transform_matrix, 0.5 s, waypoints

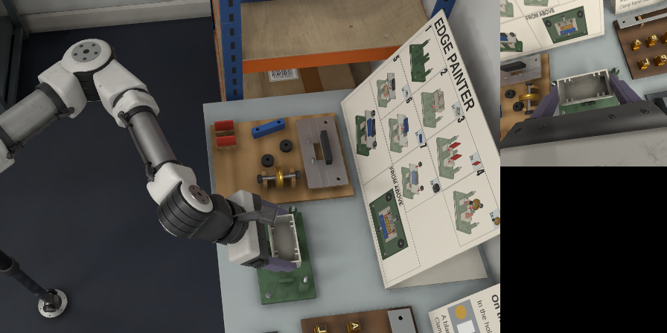R 801 -102 92, 69 -3 -72, -5 -100 0, 89. Base. Camera 685 -466 1017, 8 49 -87, 99 -17 -1
matrix: 0.721 -0.052 0.691 0.801 -0.039 -0.999 -0.034 -0.102 0.691 -0.003 -0.722 0.092; gripper: 0.089
base: 0.000 0.000 0.000

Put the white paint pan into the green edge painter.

matrix: 0.722 -0.048 0.691 0.802 -0.037 -0.999 -0.031 -0.102 0.691 -0.003 -0.723 0.077; gripper: 0.079
